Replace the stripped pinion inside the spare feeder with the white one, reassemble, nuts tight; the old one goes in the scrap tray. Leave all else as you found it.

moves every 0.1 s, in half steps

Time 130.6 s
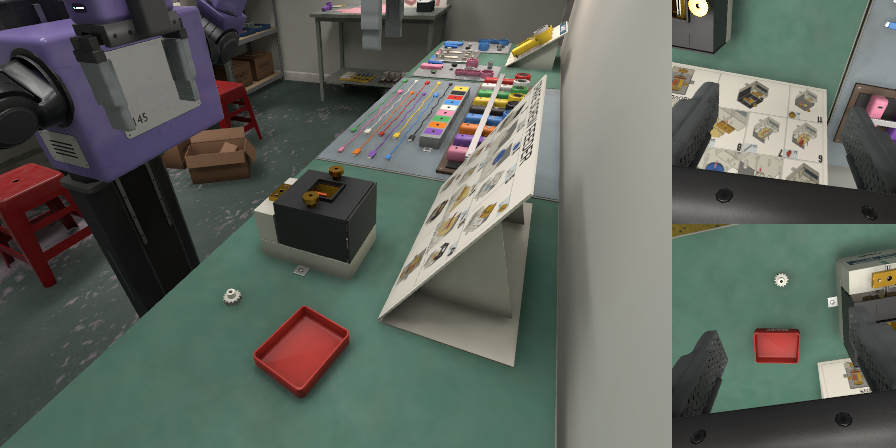C537 R444535362500600500543500590094e371497324 L518530419500600500543500590094e466479484

hold
B505500500
B516500500
B526500501
B527500501
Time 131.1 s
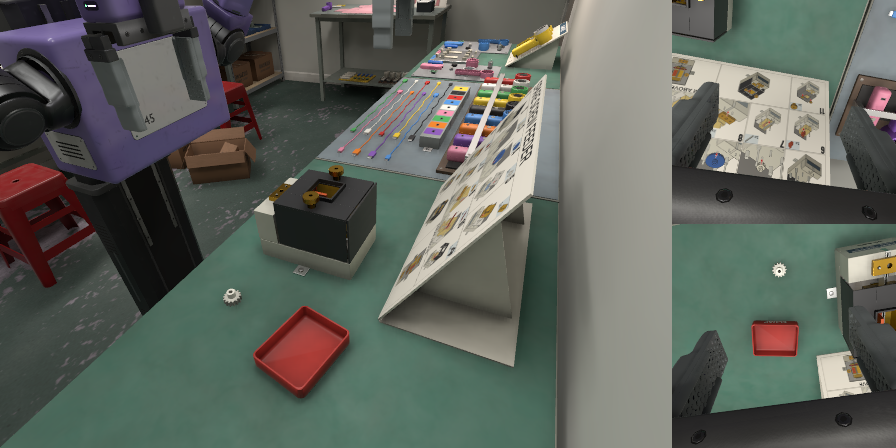C537 R450535359501600500543500590094e376497322 L524530416500600500543500590094e471478482

B517500501
hold
hold
hold
hold
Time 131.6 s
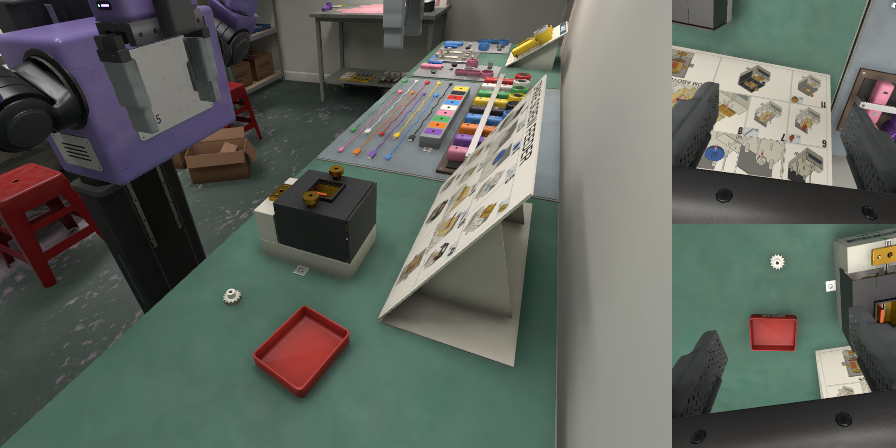C537 R452535358501600500543500590094e380497320 L526529415500600499543500590094e475479480

hold
hold
hold
hold
R500518492500514500460 L490508496500528500460
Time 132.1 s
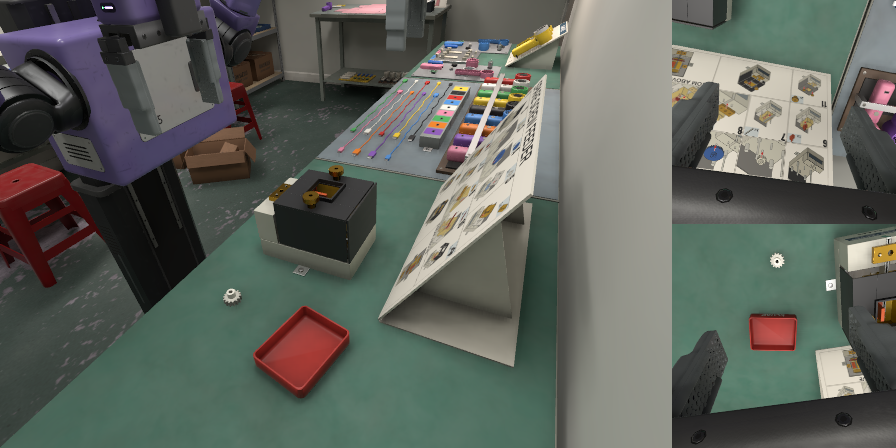C537 R453535358500600500543500590094e380497320 L527530415500600500543500590094e475479480

R505542480500532500460 L488520488502556500460
R509574464500556500462 L480530483502590500460
R511594456500572500500 L471534479500610500500
R511610450500586500500e491540476 L465536479500624500500e537526523
R511618448500592500500e493544476 L463538477500628500500e541530523
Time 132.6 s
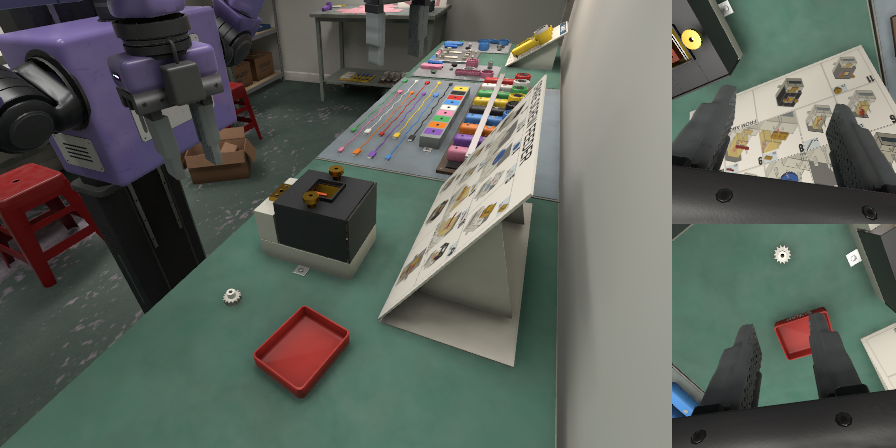C537 R455551350500600500577500564038e378501317 L522536411500600500590499544056e478481483

R511620450500590500500e495542478 L465540477500630500468e543536519
R511614454500584498500e495536482 L467542475500630502500e540536513
R507594464498570498500e500528488 L465542477500630502500e540540509
R503568476498552498500 L465540477500630500500e540542507
R502542488498532500500 L465540477500632500500e540546505
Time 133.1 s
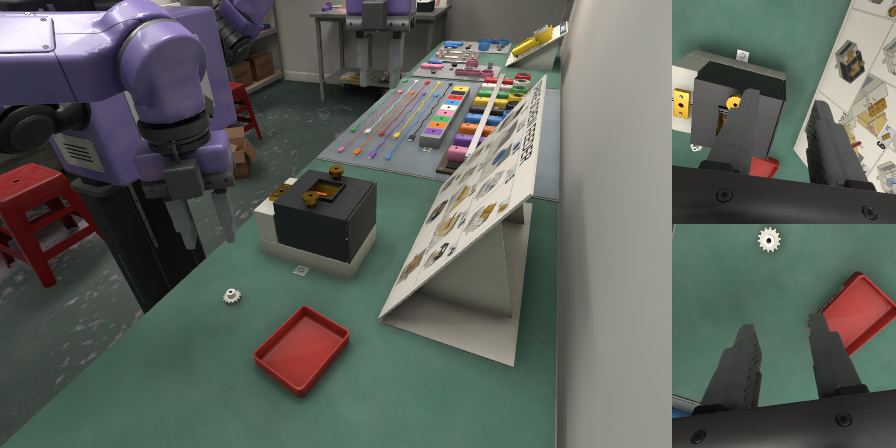C537 R457571342500600500598500518038e378508314 L515544407500600500590500456038e487488486

L467540479500632500500e540548501
L467542479500630502500e538550497
L467542479500630502500e538554495
L467542477500630500500e536556493
L467542477500632500500e534558489
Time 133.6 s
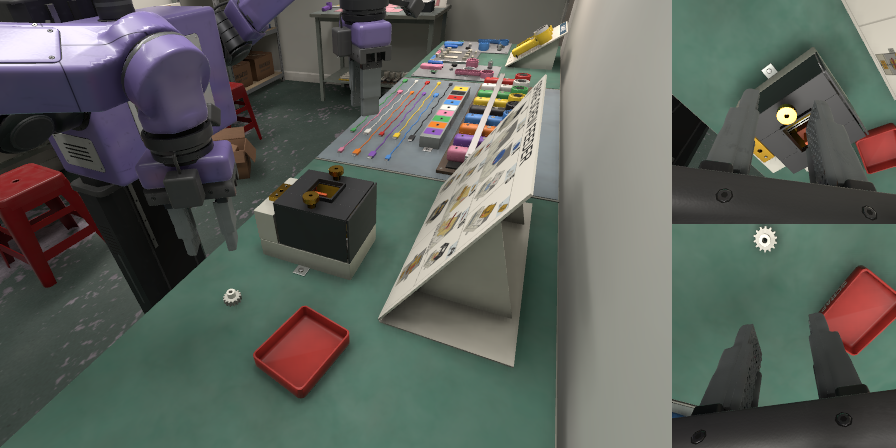C537 R457573342500600499599500513038e378508314 L509553402500600500520500402038e494499485

L467544477500630500500e532560487
L467544479500630502500e530562485
L469546479500630502500e528564485
L469546481500630502500e526568483
L471546481500630500500
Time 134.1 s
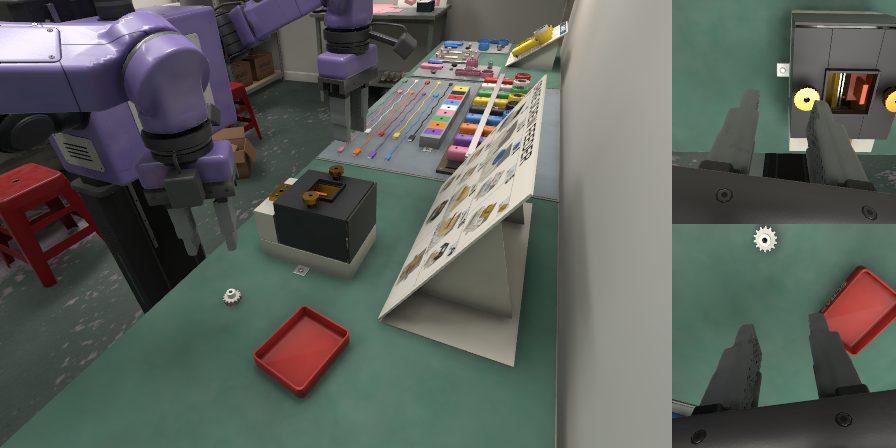C537 R457573342500600499599500514038e378508314 L503562398500600500435500424038e500511482

L474546483500628500500
L480542487500610500500
L486536490500588500500
L494522496498556500500e508538496
hold
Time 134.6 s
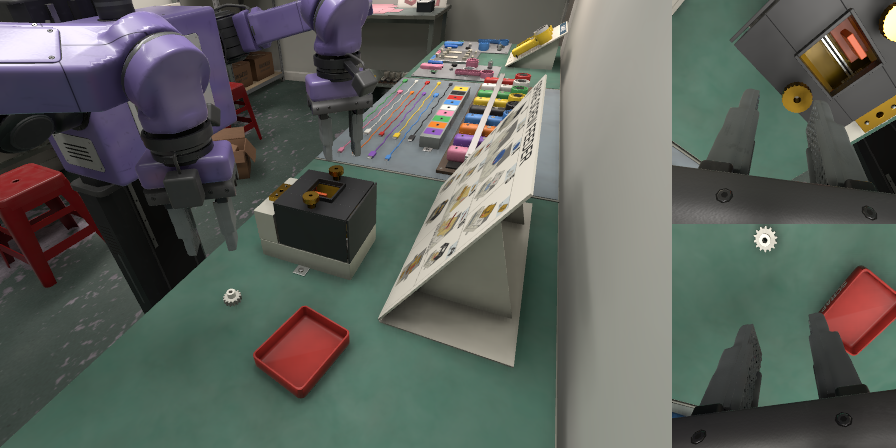C537 R457573342500600499599500514038e378508314 L499569395501600500402501479038e503522479

L500504500
L500500500500502500500
hold
hold
L488506498
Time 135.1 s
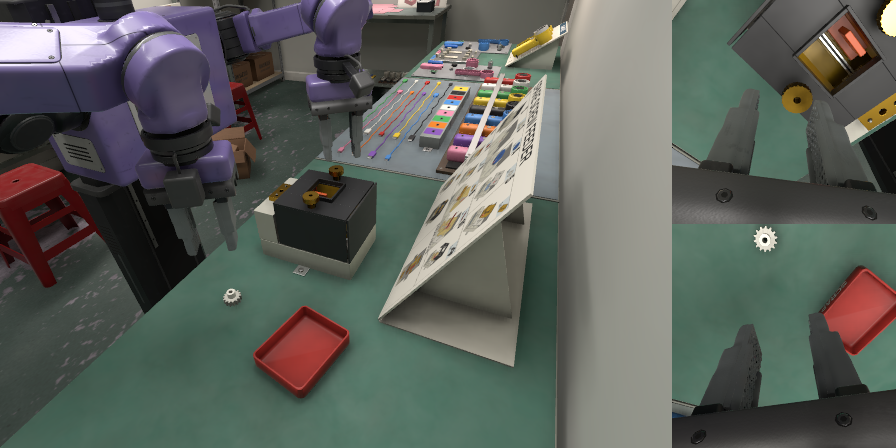C537 R457573342500600499599500514038e378509314 L499569395501600500402501482038e503523479

L478514497502500502500
L478528497
L486538498
L494540500
L498536500
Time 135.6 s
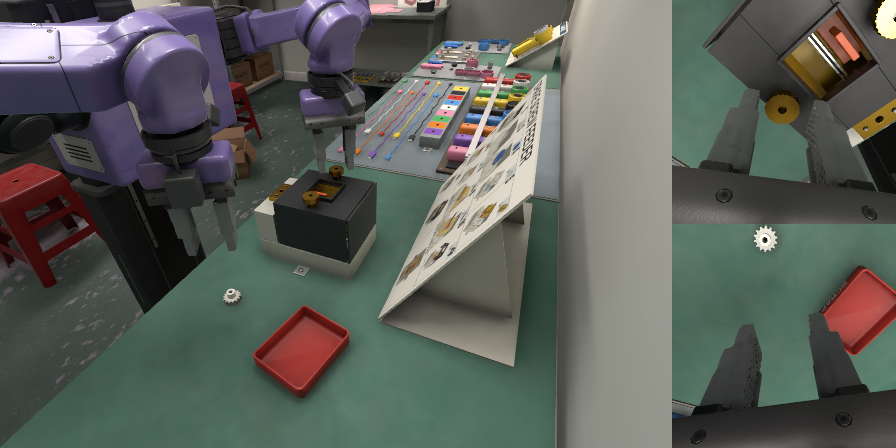C537 R457573342500600499599500514038e378509314 L496574395500600501402500482038e504525478

hold
L500512500
hold
hold
hold
L500500502498500500462
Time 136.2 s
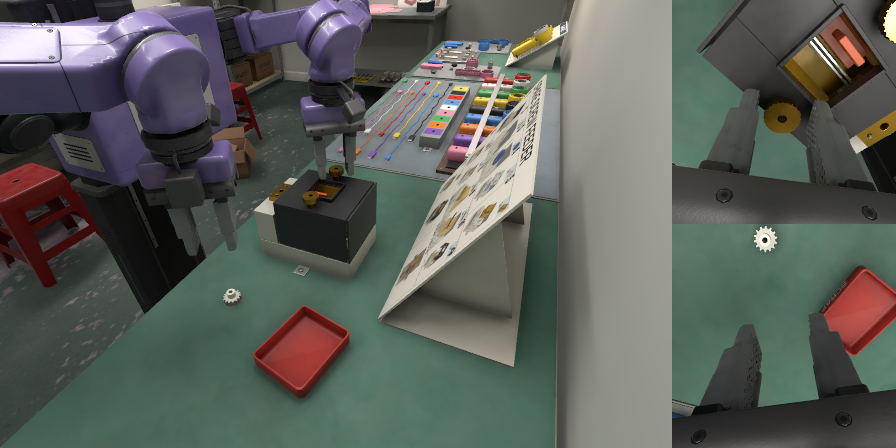C537 R457573342500600499599500514038e378509314 L496577395500600501402500482038e504527478

hold
hold
L498500500
L498500500500492500500
L498500500500450500500e498486498
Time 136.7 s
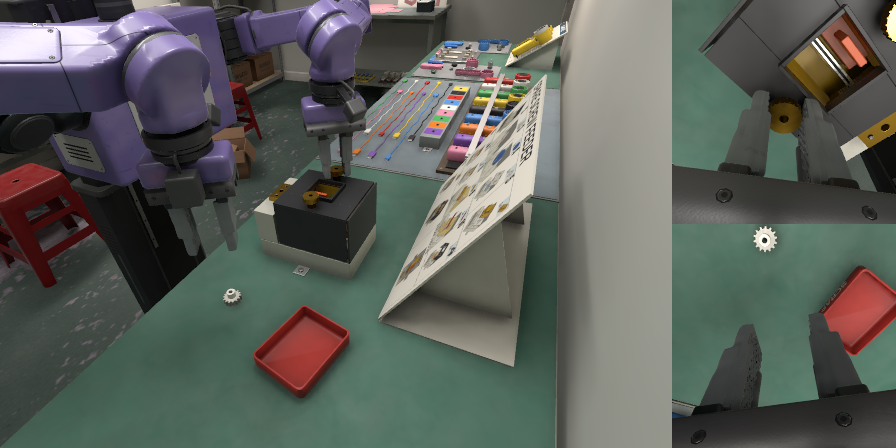C537 R457573342500600499599500514038e378509314 L497577395500600500402500480024e504527478

L498500500500402500500
L498500500500364500500e490450498
L498500500502348500500e488446502
L498500500502342500500
L498500500502340500500e482442497
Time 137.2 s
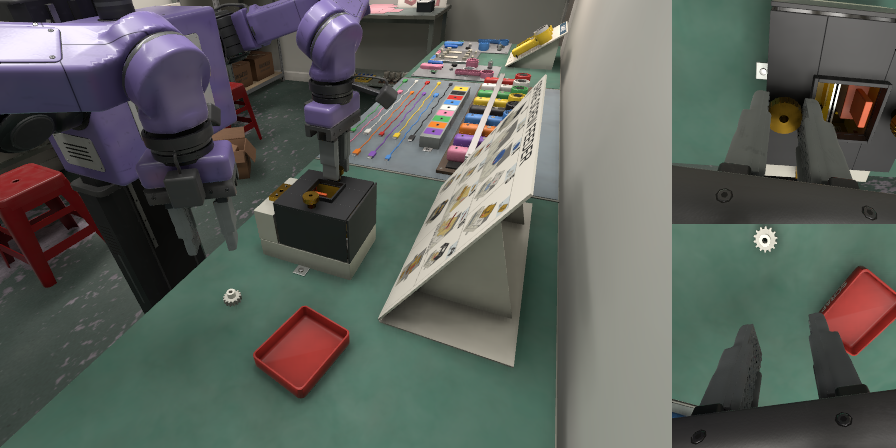C537 R457573342500600499599500514038e378508314 L497577395500600500458500409024e502519478

L498500500502338500500
L498500500502338500500e476440493
L498500500502338500500
L498500500502338500500e470440489
L498500500502340500500
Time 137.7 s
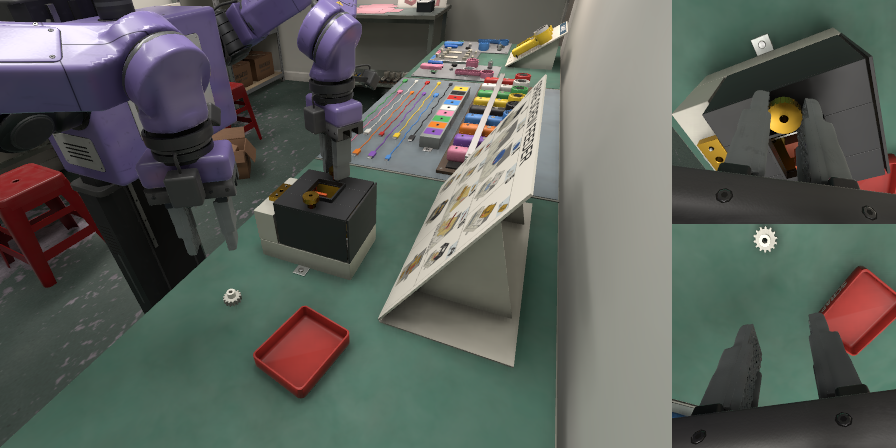C537 R457573342500600499599500514038e378508314 L497577395500600500564500423024e497506477

L498500500502340500500e462440483
L498500500502340500500
L498500500502338500500e453442477
L498500500502338500500
L498500500502340500500e447446471
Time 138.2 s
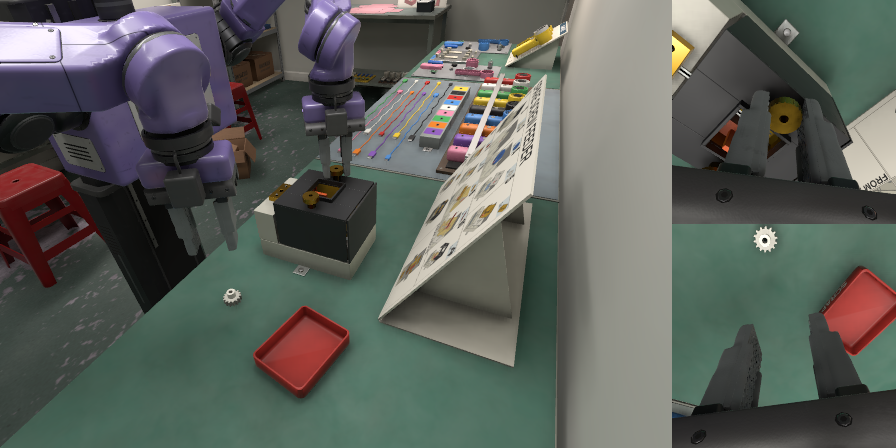C537 R457573342500600499599500514038e378508314 L497577395500600500597500524024e489494474

L498500500502340500500
L498500500502340500500e439452468
L498500500502338500500
L498500502502338498500e433462464
L498500502502340498500
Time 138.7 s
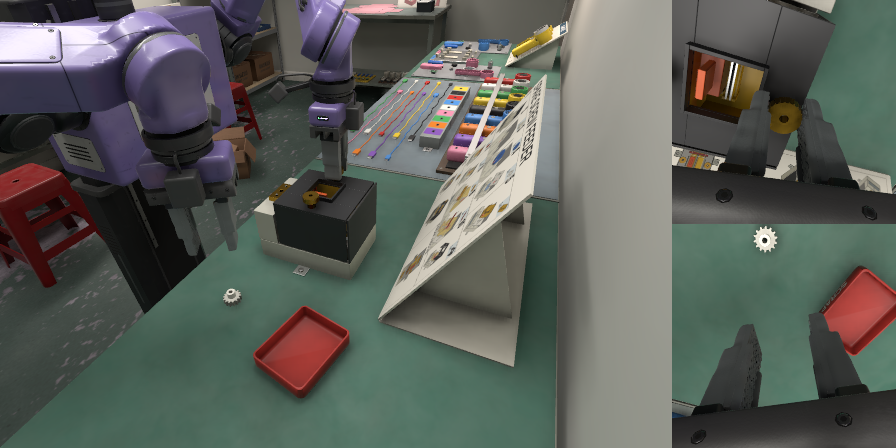C537 R457573342500600499599500514038e378508314 L496577395499600500532500595024e477484467

L498500502502340498500
L498500502502340498500
L498500502502340498500e435482458
L498500502502340500500e449490465
L498500502502348500500
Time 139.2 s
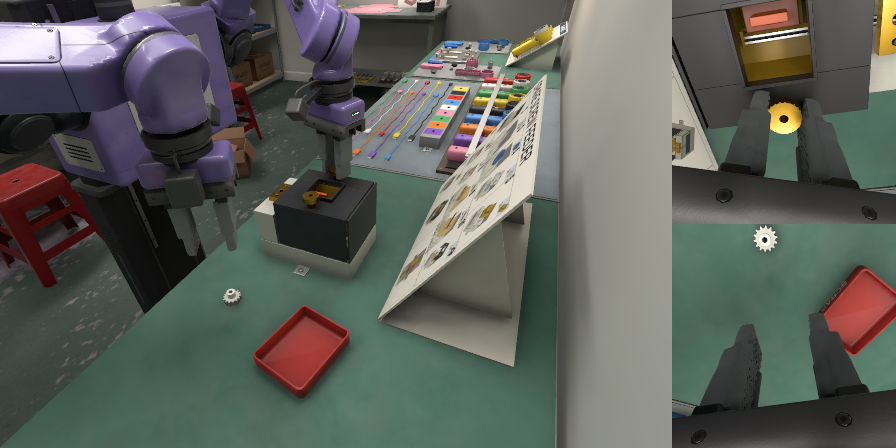C537 R457573342500600499599500514038e378508314 L496577395500600500422500562024e464480459

L500500502502388500500
hold
hold
hold
hold
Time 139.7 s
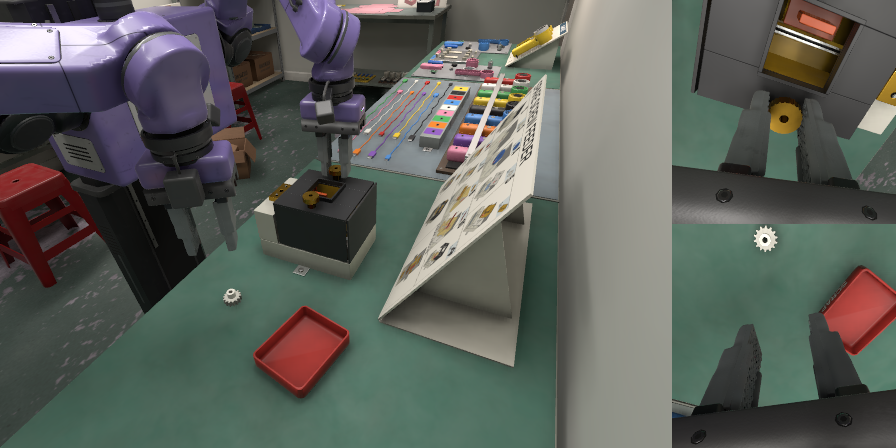C537 R457573342500600499599500514038e378508314 L496577395500600500404500529024e458479456

hold
L498500502502550500510e528502515
L498500502502600500509
L498500502500640502500
L500500500500654502500
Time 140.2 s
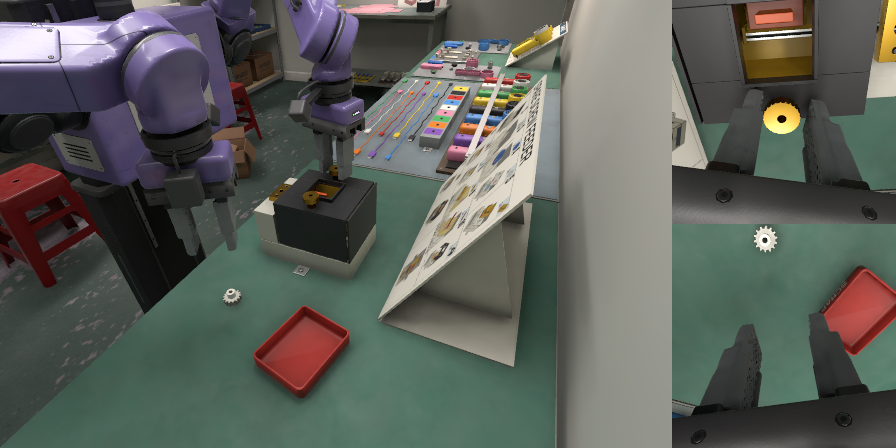C537 R457573342500600499599500514038e378508314 L496577395500600500431500573033e464480459

L502500500500658502500e573524542
L502500498500660502500
L502498500500660502500
L500498500498660502500e569540540
L500498500498660500500
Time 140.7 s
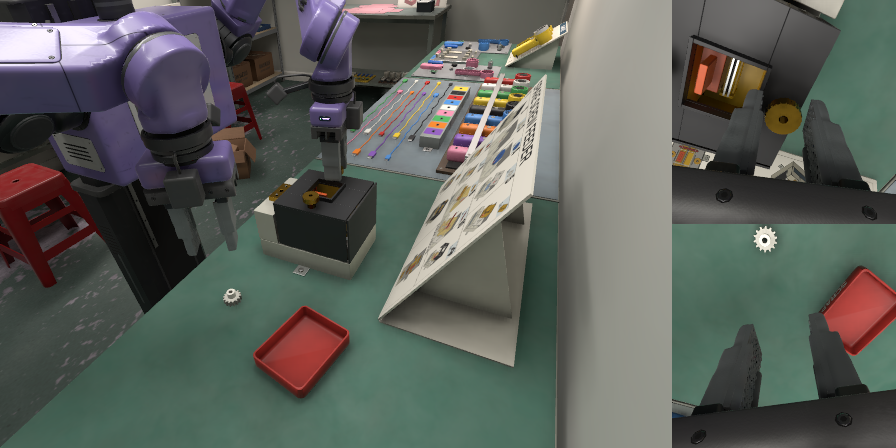C537 R457573342500600499599500514038e378508314 L496577395499600501524499597033e478485467

L500500500498660500500e565550536
L500500500500660500500
L500500500500660502500e559558528
L502500500500660502500
L500500500500660502500e551560523
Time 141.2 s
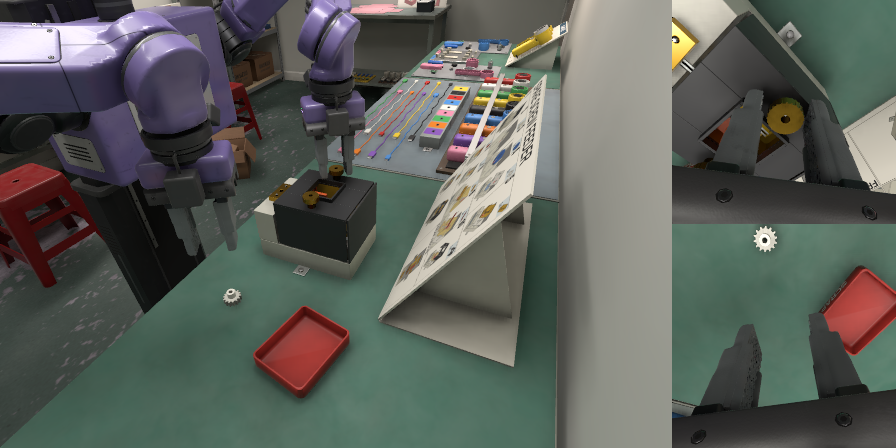C537 R457573342500600499599500514038e378509314 L496577395499600501600501510033e490496474

L500500500498660500500
L500500500498662500500e540562517
L500500500500662500500
L500500500500660500500e532564511
L500500500500660500500
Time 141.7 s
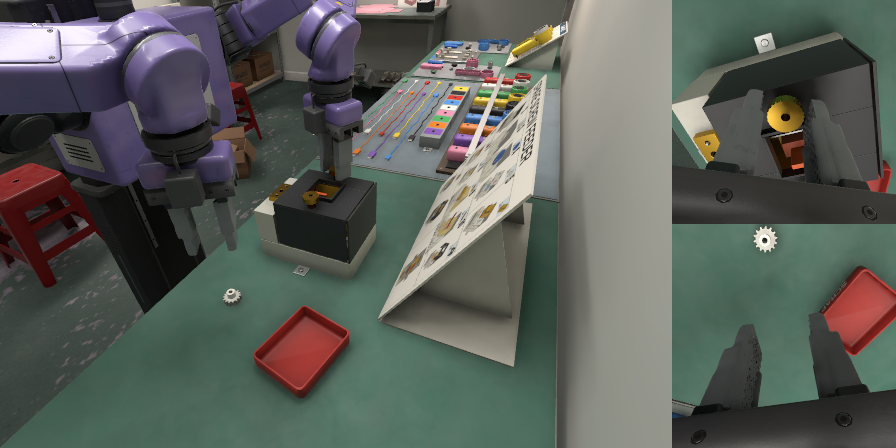C537 R457573342500600499599500514038e378509314 L496577395500600501552501415033e498507477

L502500500500660502500e526562507
L500502500500660502500
L500500500500660502500e520562503
L500500500498660500500
L500500500498662500500e516566502
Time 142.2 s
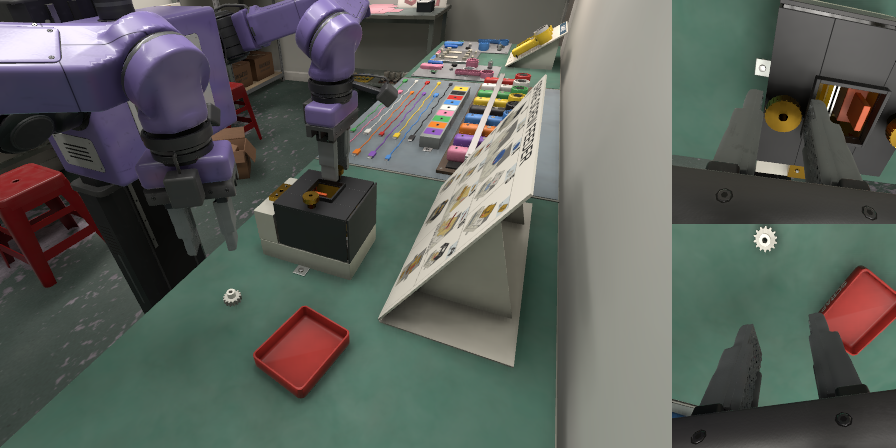C537 R457573342500600499599500514038e378508314 L496577395500600501446500416033e503520478

L500500500498662500500
L500500500500662502500e510566498
L500500500500660500500
L500502500500660500500
L500500500500660500500e502560492
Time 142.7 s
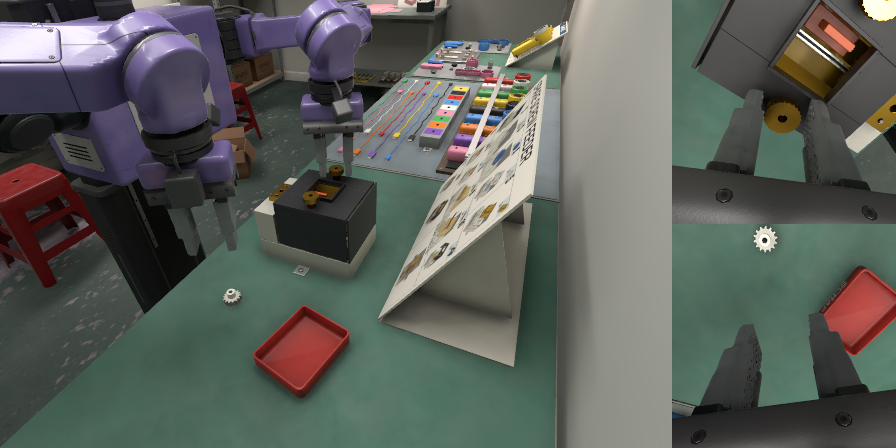C537 R457573342500600499599500514038e378508314 L496577395500600500401500512033e504532478

L500500500500652502500
L500500500500612502500
hold
L500500500500526500500
hold
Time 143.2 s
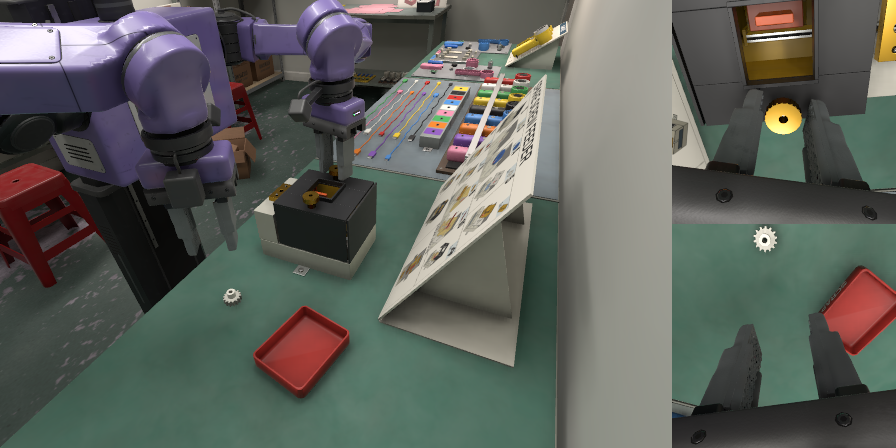C537 R457573342500600499599500514038e378509314 L496577395500600500425499566033e504539476

hold
hold
hold
L500500500500498500467
hold
hold
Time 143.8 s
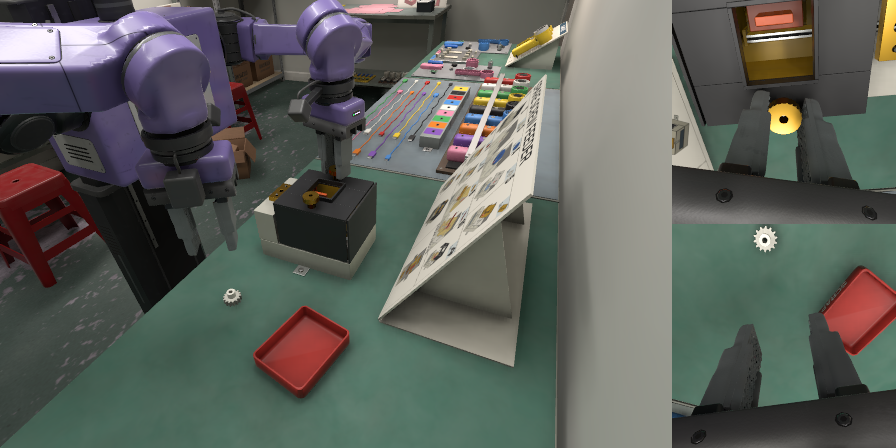C537 R457573342500600499599500514038e378509314 L496577395500600501425499566024e504539476

L500500502500500500500
L500500502500474500500
L500500502500426500500e502480506
L500500502500380500500
L498500502500354500500
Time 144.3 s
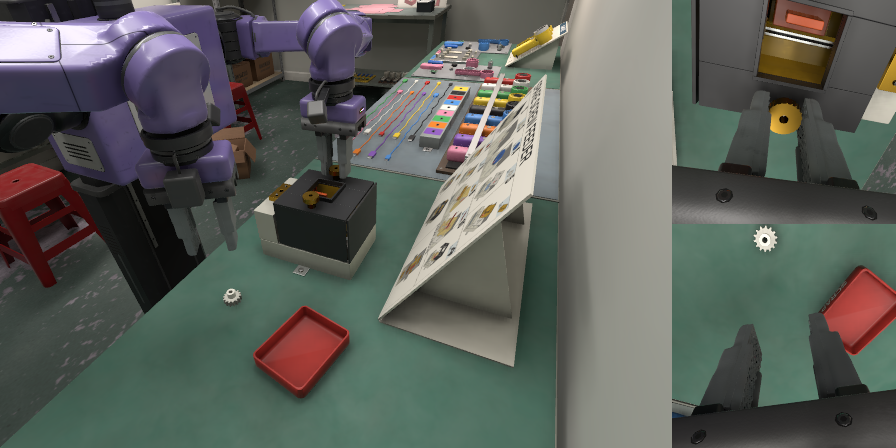C537 R457573342500600499599500514038e378508314 L497577395499600500405499531024e505536477

L498500502500342500500e498442508
L498500502500338500500
L498500502502338500500e492440504
L498500502502338500500
L498500502502338500500e488442500
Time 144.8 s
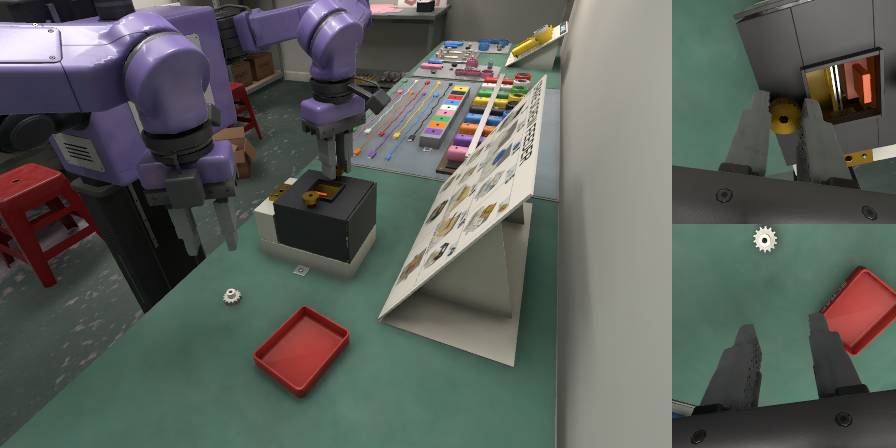C537 R457573342500600499599500514038e378508314 L497577395500600499429499429024e504524479

L498500502502338500500
L498500502502338500500e484442496
L496500500502336500500
L496500500502336500500e478440493
L496500500502338500500
